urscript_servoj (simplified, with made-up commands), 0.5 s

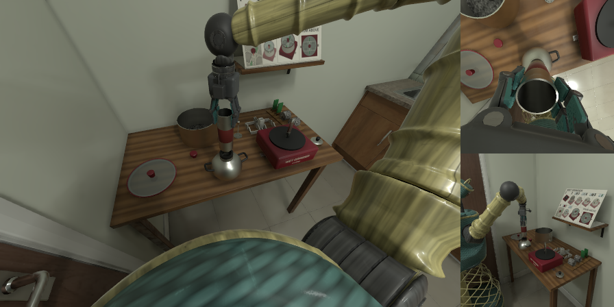R joints 158 45 38 125 -51 -74 97, 545 -222 297, -1 0 -100, -71 -71 1, 57. Torso joints 533. Camera 122 -36 602, 62 -30 -72, -44 -90 0
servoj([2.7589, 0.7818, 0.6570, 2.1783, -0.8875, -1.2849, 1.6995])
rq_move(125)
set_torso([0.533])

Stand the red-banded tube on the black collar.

servoj([2.7576, 0.7808, 0.6525, 2.1860, -0.8917, -1.2765, 1.7040])
rq_move(154)
